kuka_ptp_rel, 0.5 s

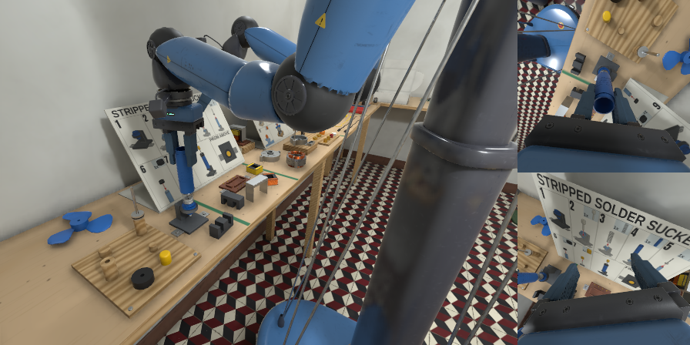R joints 25 -16 131 12 -82 150, 423 -327 269, 58 -4 -82, 8 -99 11, 94. L joints -41 15 89 0 -104 -62, 419 -77 185, 0 0 -100, 98 -22 0, 33. Torso joints 845. Base. Camera 234 444 413, 2 -90 -44, -100 -3 2

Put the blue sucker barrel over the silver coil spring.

L: PTP_REL {A1 0.03, A2 -0.42, A3 -5.09, A4 0.02, A5 5.45, A6 -0.78}
L: GRIP(22.9)
